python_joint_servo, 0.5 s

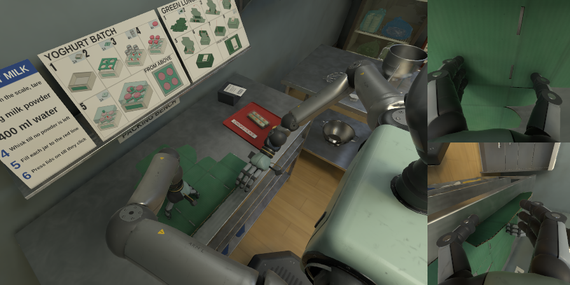R joints 78 66 -121 116 -12 18 44, 394 -117 69, 4 83 -56, 0 56 83, 73, tips 0 -47 145, 23 44 146, 0 44 147, -23 44 147. L joints 86 16 -113 76 -66 2 58, 567 93 18, 0 -1 -100, 6 100 -1, 120, tips 0 70 145, 23 -68 147, 0 -68 147, -23 -67 147. Torso joints 761. Base. Camera 174 314 886, 44 -49 -76, -77 -63 -4
right.servo_j([1.355, 1.145, -2.114, 2.030, -0.217, 0.312, 0.771])
right.gripper.move(0.073)
right.move_thumb(0.000, -0.047, 0.145)
right.move_index(0.023, 0.044, 0.146)
right.move_middle(0.000, 0.044, 0.147)
right.move_ring(-0.023, 0.044, 0.147)
left.servo_j([1.506, 0.279, -1.969, 1.331, -1.144, 0.038, 1.013])
left.gripper.move(0.120)
left.move_thumb(0.000, 0.070, 0.145)
left.move_index(0.023, -0.068, 0.147)
left.move_middle(0.000, -0.068, 0.147)
left.move_ring(-0.023, -0.067, 0.147)
torso.move(0.761)
base.move(0.000, 0.000, 0.000)

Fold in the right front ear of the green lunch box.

right.servo_j([1.381, 1.080, -2.052, 1.883, -0.268, 0.423, 0.841])
right.move_index(0.023, 0.045, 0.146)
left.servo_j([1.483, 0.276, -1.983, 1.312, -1.123, 0.035, 0.994])
left.gripper.move(0.105)
left.move_thumb(0.000, 0.058, 0.148)
left.move_index(0.023, -0.062, 0.148)
left.move_middle(0.000, -0.064, 0.148)
left.move_ring(-0.023, -0.065, 0.148)
torso.move(0.760)
